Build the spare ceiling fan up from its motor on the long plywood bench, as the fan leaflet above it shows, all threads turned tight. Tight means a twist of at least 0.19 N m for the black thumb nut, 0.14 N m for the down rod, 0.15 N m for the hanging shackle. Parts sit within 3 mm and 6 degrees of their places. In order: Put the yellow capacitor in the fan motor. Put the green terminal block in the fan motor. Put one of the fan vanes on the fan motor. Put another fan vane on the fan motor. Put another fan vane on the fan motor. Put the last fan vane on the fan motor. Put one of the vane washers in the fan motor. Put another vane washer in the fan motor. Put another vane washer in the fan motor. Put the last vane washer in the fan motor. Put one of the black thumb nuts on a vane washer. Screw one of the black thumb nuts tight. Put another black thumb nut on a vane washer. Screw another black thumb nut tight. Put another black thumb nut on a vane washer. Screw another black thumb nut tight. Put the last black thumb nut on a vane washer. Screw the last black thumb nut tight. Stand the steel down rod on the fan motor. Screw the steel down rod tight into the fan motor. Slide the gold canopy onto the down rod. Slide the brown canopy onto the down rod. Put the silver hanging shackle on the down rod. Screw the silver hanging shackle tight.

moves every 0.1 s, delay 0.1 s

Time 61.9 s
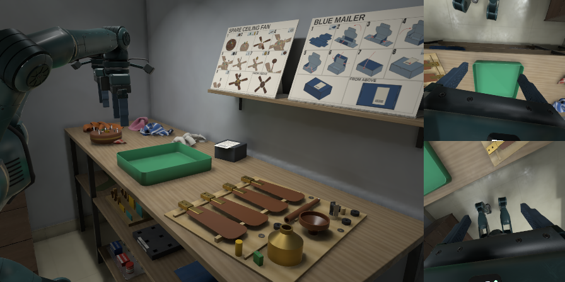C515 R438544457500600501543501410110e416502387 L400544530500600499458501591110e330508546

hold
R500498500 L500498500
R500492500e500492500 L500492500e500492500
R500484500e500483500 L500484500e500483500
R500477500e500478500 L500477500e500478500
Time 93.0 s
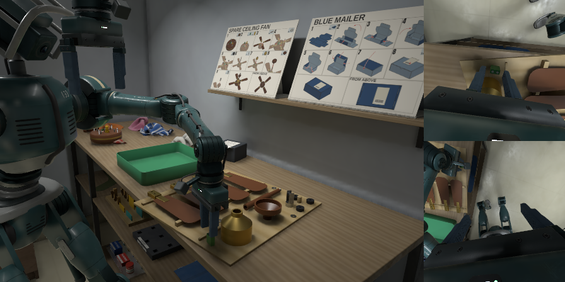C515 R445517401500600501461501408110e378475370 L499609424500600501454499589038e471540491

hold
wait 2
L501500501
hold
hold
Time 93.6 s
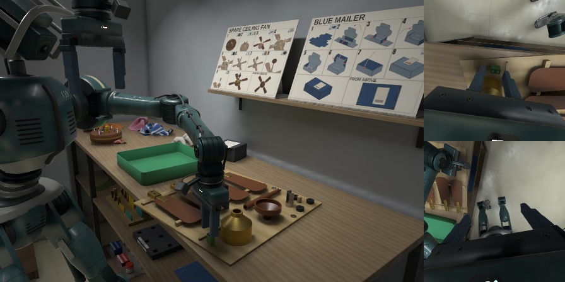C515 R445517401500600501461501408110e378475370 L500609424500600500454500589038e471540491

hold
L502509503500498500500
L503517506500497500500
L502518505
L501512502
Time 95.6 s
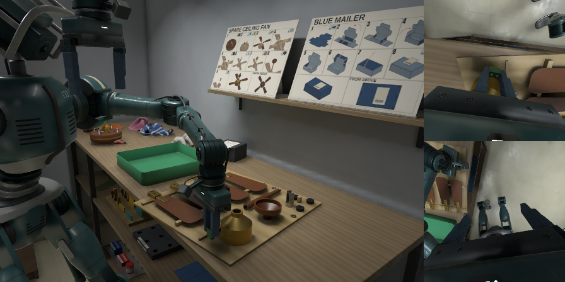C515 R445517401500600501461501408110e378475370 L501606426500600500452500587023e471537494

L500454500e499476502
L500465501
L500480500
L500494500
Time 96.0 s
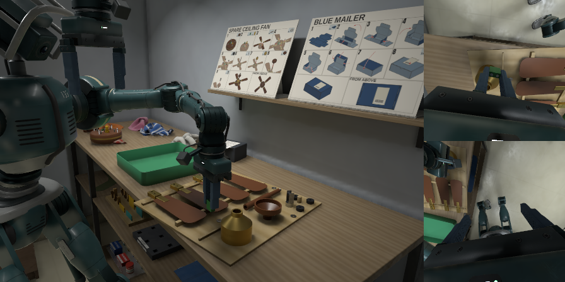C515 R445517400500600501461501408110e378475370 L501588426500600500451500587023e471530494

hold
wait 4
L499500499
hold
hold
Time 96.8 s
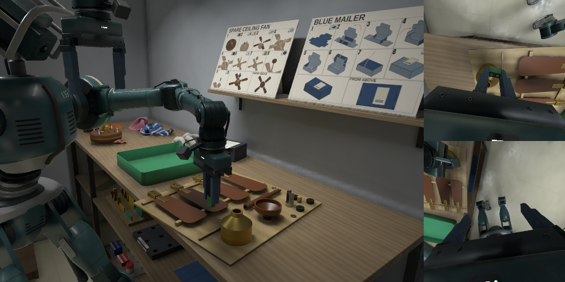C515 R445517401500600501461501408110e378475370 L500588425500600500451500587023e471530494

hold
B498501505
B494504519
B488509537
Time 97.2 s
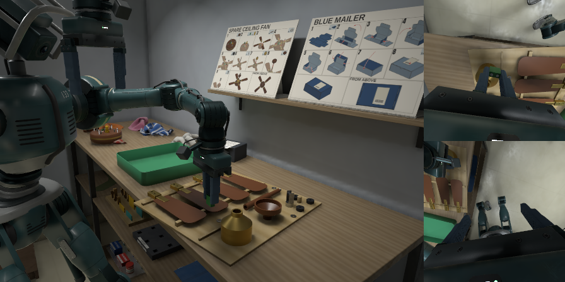C515 R446517403500600501463501407110e379475372 L500588429500600501450499586023e469530497

L500500502499500500500 B483512552
B480514560
B480513560
B482511552
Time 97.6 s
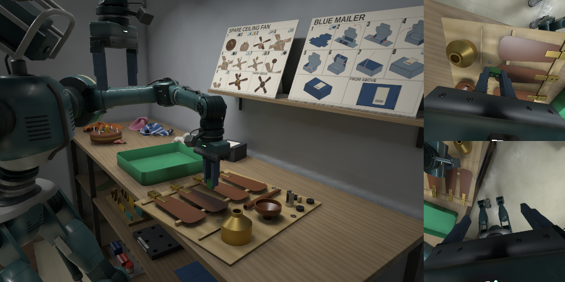C515 R449517423500600501476501403110e386475380 L500588457500600500438500578023e461530516

B487508538
B494504519
L501500499 B497503512
B495507522
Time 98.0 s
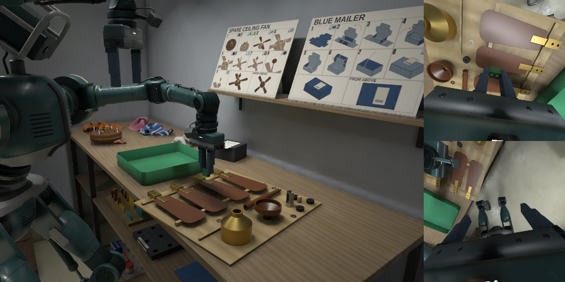C515 R450517436500600501486501401110e393475390 L496588475500600500430500572023e450530534

B490512540
B486517555
B484518561
B485518559
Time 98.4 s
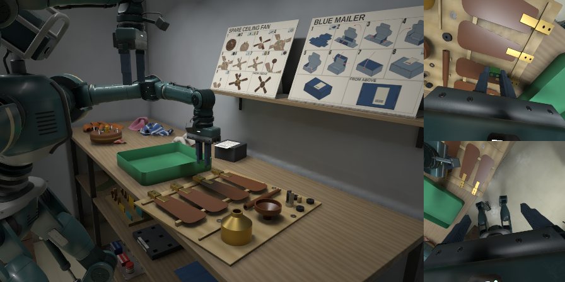C515 R450517458500600501501501400110e400475403 L491588503500600500421500561023e436530554

B487514549
B491510534
B496504515
hold
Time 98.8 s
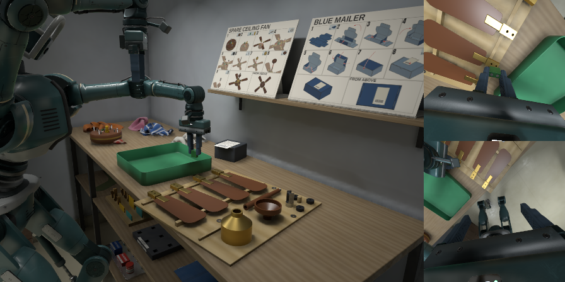C515 R447516474500600500511500401110e404475414 L483588523500600499415500552023e424530568

hold
hold
hold
hold
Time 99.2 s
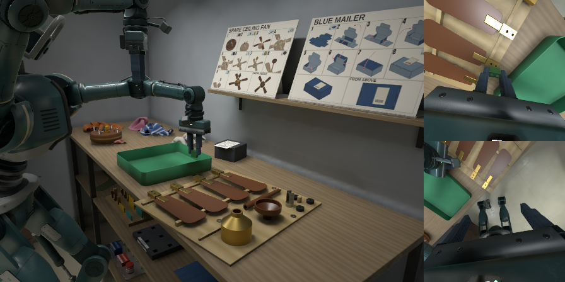C515 R448517473500600501511501401110e404475413 L484588522500600500415500552023e425530567

hold
L488500513500497500500
L476499528500494500500
L466499540500492500500
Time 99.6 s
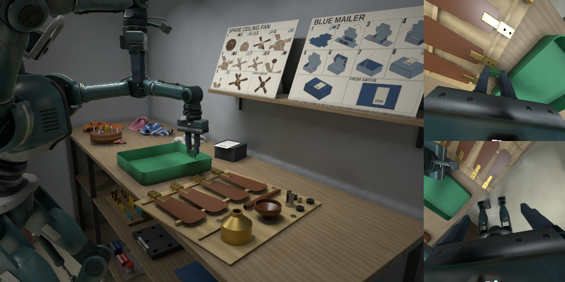C515 R448517472500600501511501401110e404475413 L481588525500600500413500550023e424529570

L460499545500491500500e470496555
L457500548500490500500e464494554
L456499549500490501500
L456500549500490501500
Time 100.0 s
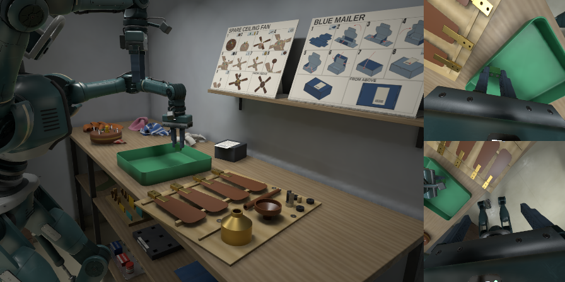C515 R448517473500600501511501401110e404475413 L462588547501600500407501536023e407527598

L456499549500490501500
L456500549500490501500
L457500549501489501500
L457499549501489501500
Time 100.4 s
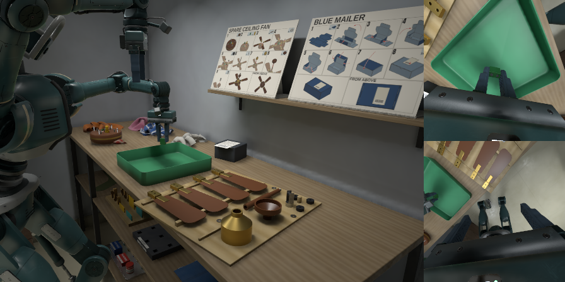C515 R448517473500600501511501401110e404475413 L443588567500600500402500522023e385530615

L456499549500490500500
L456499549500490500500
L456500549501490501500
L456500549501490501500
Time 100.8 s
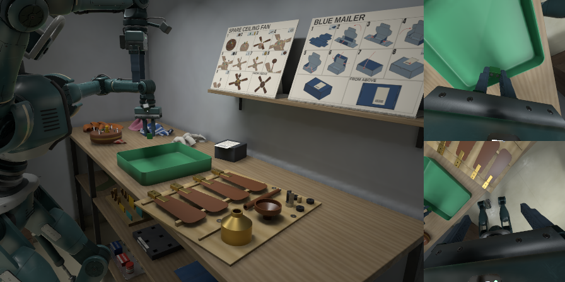C515 R448517473500600501511501401110e404475413 L425587587500600500400500507023e359535623

L456500549500490501500
L456499549500490501500
L456500548501490501500e443517491
L456500548501490500500e449518487
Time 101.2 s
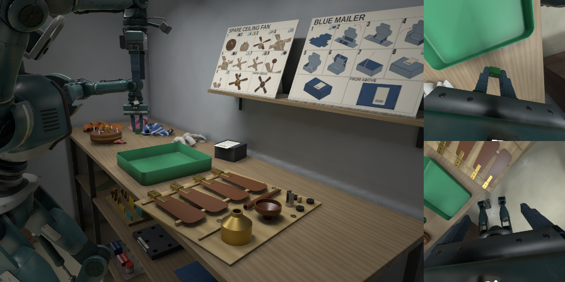C515 R448517473500600501511501401110e404475413 L409587605500600500400500494023e339539623

L456499548500490500500e453517484
L456499548500490501500e461513484
L456501548500490501500e465503484
L456501548500490501500e469491485
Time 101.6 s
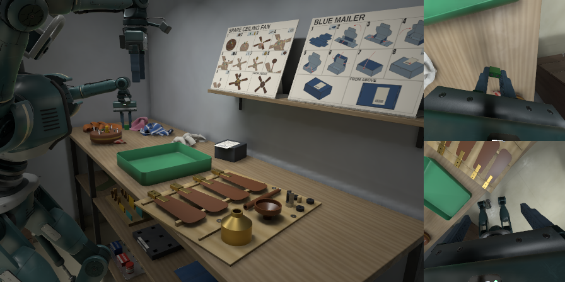C515 R448517473500600501511501401110e404475413 L388587627500600499402500478023e315546615

L457499548501490500500e474489486
L457499548501490500500
L457499547500490500500
L457499547500490500500
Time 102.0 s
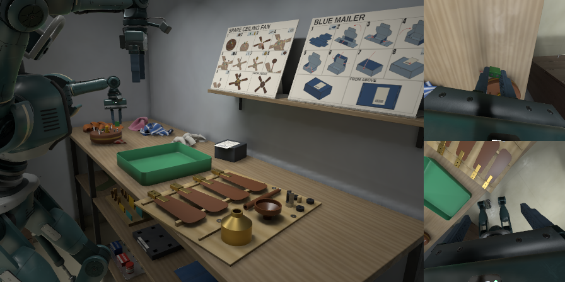C515 R448517473500600501511501401110e404475413 L371587645500600499406500466023e307544610

L458499547501490501500e496500497
L459500546501490501500
L461502544500491500500
L465503540500492500500
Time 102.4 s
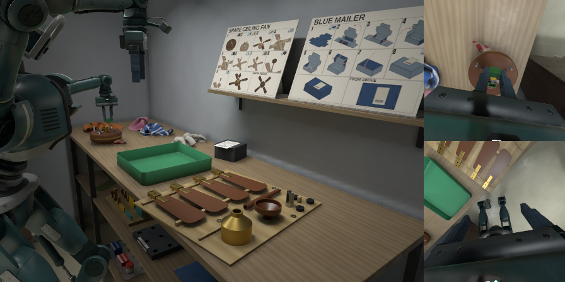C515 R448517473500600501511501401110e404475413 L353586665500600499412500452023e305543609

L470504535501493500500
L477507527501494501500
L484509519501496501500
L493510510
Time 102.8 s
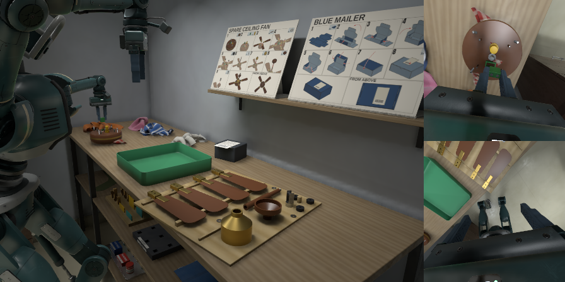C515 R448517473500600501511501401110e404475413 L341589678500600499417500444023e308542611

L498509504
L501505501
L501502500
hold
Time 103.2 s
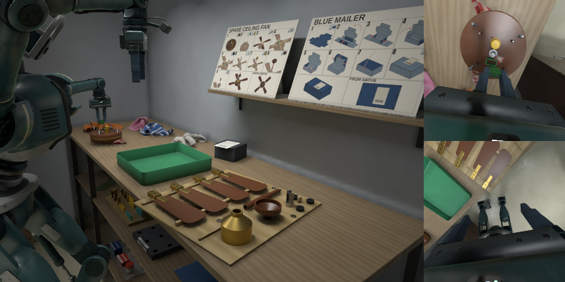C515 R448517473500600501511501401110e404475413 L340592680500600500418500443023e309542612

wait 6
L505502501
L508506503
L507513503
L502518501
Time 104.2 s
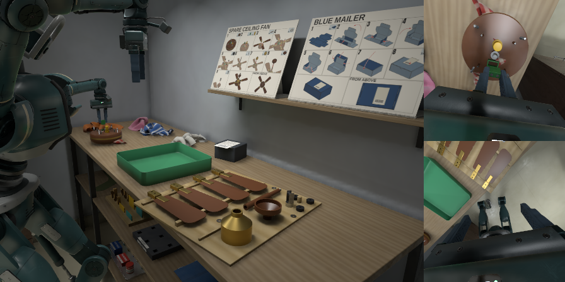C515 R448517473500600501511501401110e404475413 L342593680500600500418500443023e311542612

L500516500
L500513500
L500511500
L500509500
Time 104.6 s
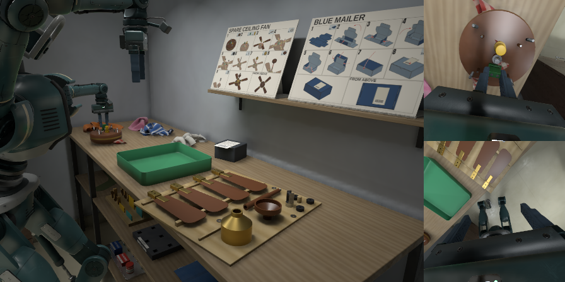C515 R448517473500600501511501401110e404475413 L342600681500600500418500443023e311544612

L501506500
hold
hold
L501500499500500500510
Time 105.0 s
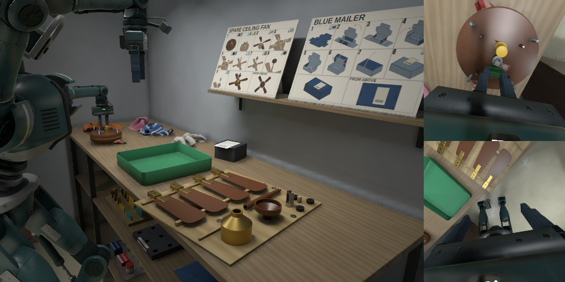C515 R448517473500600501511501401110e404475413 L342602681500600500418500443023e311544613

L501500499500500500509
L500500500
hold
hold
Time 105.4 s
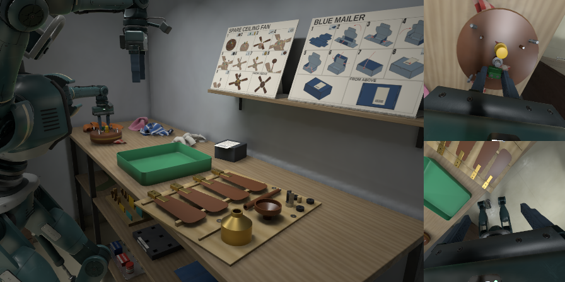C515 R448517473500600501511501401110e404475413 L342602680499600500418500443032e311544613

hold
L500484500e500501500
L501470499500501500500e500496501
L508472497500503500500
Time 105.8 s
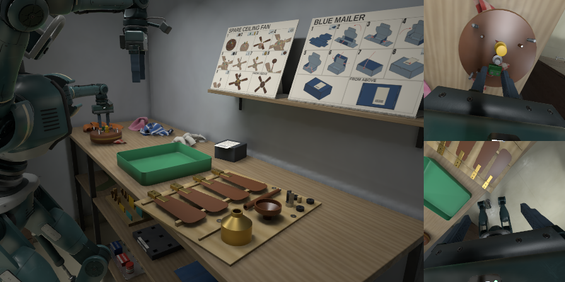C515 R448517473500600501511501401110e404475413 L343596681500600500417500444032e311544613

L519482495500506500500
L537491492500511500500
L552497489500516500500
L562500487500518500500
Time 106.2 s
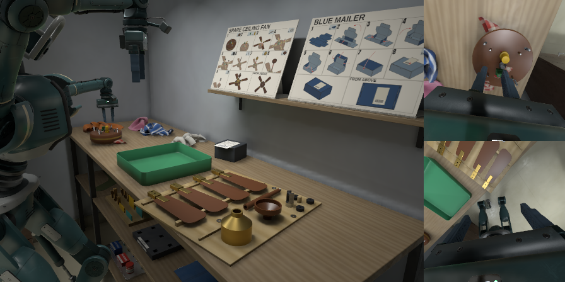C515 R448517473500600501511501401110e404475414 L354591678500600500411500454032e313542614

L564500486500519500508
L565500485500520500500
L565500485500520500500
L565500485500519500500
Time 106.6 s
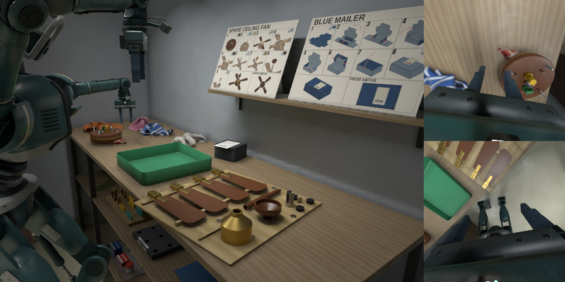C515 R448517473500600501511501401110e404475414 L381591672500600500402500481040e325540619

L564500485500519500500
L564499483500520499500
L563499482500520499500
L563500480500519500500
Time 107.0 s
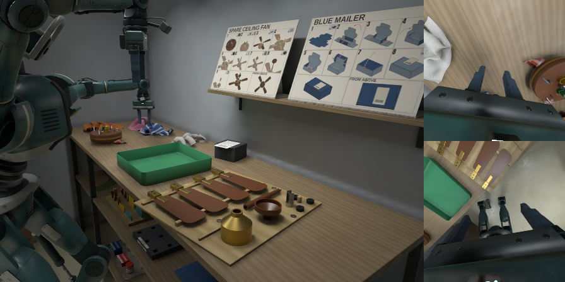C515 R448517473500600501511501401110e404475414 L411591664500600500401500513040e349538623

Re500499500 L562500478500519500500e551493497
L561500475500519500500
L560499472500519499500
L558501468500520500500
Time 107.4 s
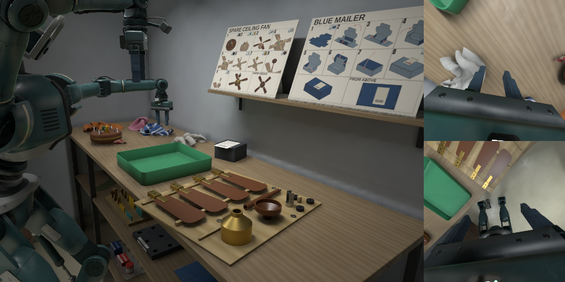C515 R448517473500600501511501401110e404475414 L438591654500600500409500541040e371536621

L556501465500520500500
L553500461500520499500
L550500457500519499500
L546500454500519500500e537497476
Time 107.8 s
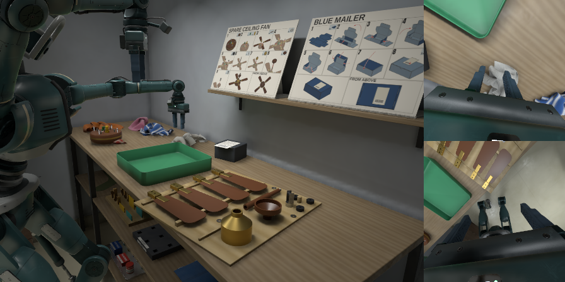C515 R448517473500600501511501401110e404475414 L461591638500600500424500565040e390536612

L542500450500519500500e534495476
L536499446501519499500
L530500442500520500500
L524500440500520500500
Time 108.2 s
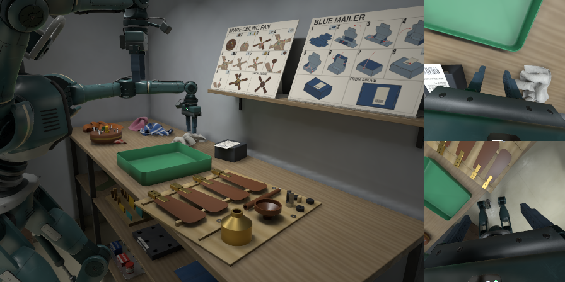C515 R448517473500600501511501401110e404475414 L476591615500600500446500584040e403535603

L519500438500519500500
L513500436500519500500
L507499435500519500500e511498488
L502500435500520499500e509496490
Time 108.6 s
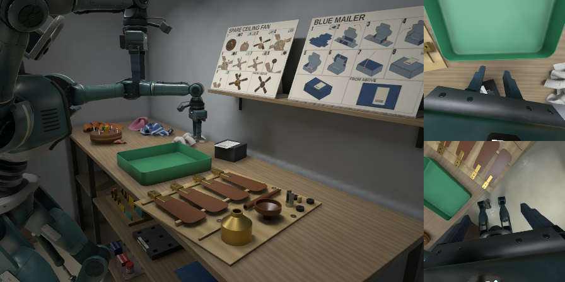C515 R448517473500600501511501401110e404475414 L483591588500600501472499596040e409535597

L497500434500520499500e510495489
L492500435499519500500
L489499435499519500500
L486500436500519500500
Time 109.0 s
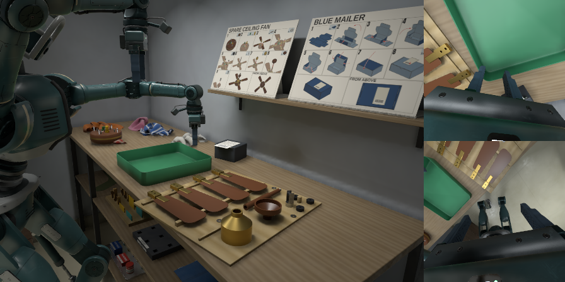C515 R448517473500600501511501401110e404475414 L481591564500600500497500600040e411534594

L483500436500519501500
L480500437500520501500e512497481
L478500438500520500500e512497480
L477500439499519500500e513499477
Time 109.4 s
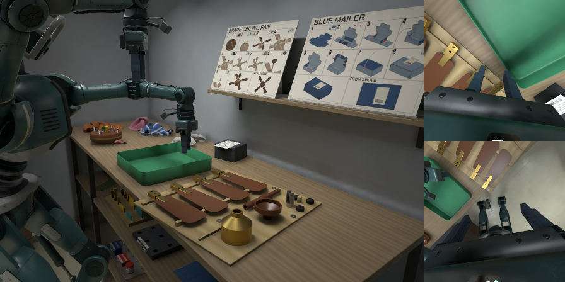C515 R448517473500600501511501401110e404475414 L473591536500600501526499597040e416534586

L476501439499519500500e513498474
L475502440500520500500
L475503441500519500500
L477508447500517501500
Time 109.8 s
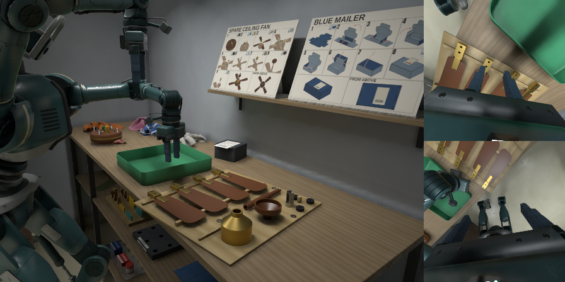C515 R448517473500600501511501401110e404475414 L461592507500600500555499583040e423533572

L481514454500514501500
L485523463499512500500
L488530470499510500500
L492533481500506500500e503516483
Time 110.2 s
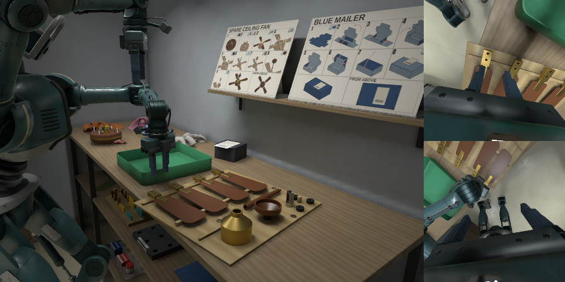C515 R448517473500600501511501401110e404475414 L455599492500600500569500573040e426537562

L496531490500503500500e501512491
L499519497
L500507499
hold
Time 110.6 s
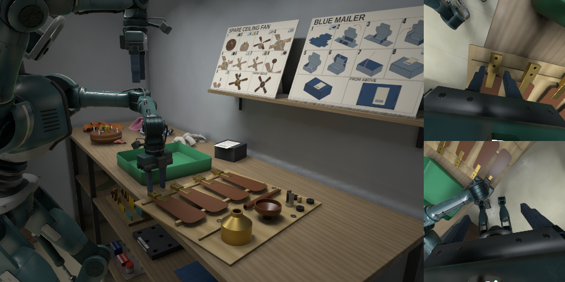C515 R448517473500600501511501401110e404475414 L453609488500600500572500570040e427542557

hold
L499509499
L498517498
L499517498
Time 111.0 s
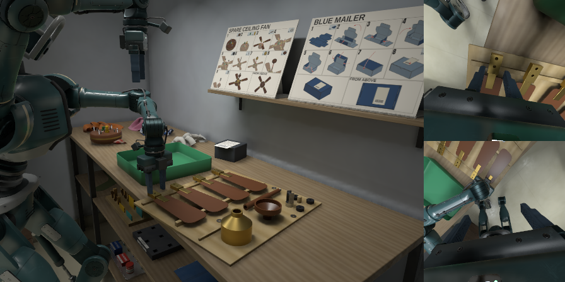C515 R448517473500600501511501401110e404475414 L453612488500600500572500570040e427543557

L500512500
L500506500
L500502500
L500500500
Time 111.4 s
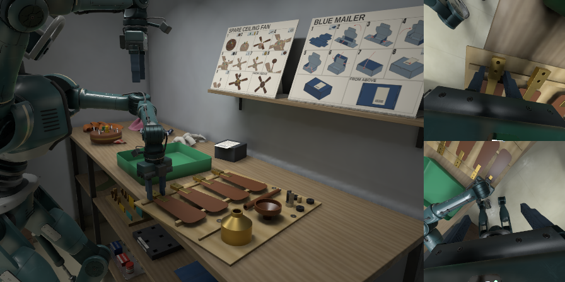C515 R448517473500600501511501401110e404475414 L453616487500600500572500570040e427546556

L500500500500500500460
hold
hold
hold
